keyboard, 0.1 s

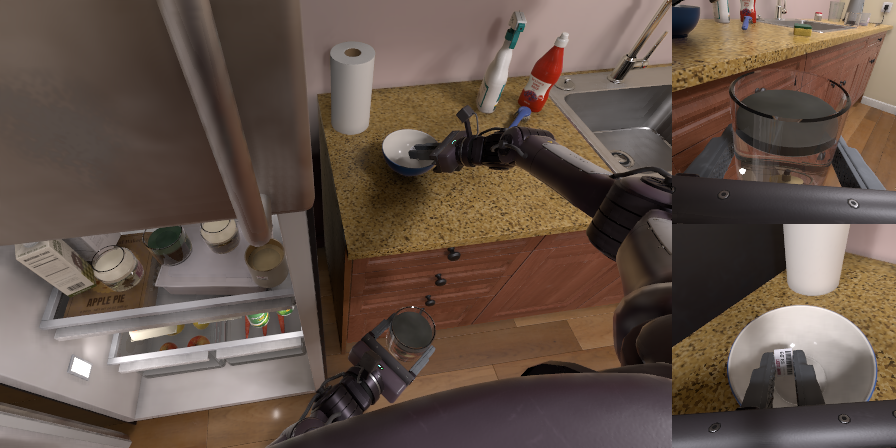R 200 605 670, -67 50 55, 63 0 78, 17. L 145 698 240, 70 22 68, 70 0 -72, 82. Camera 876, 0 81 59, 100 0 0

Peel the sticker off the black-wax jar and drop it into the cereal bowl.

R> z13 L> x10
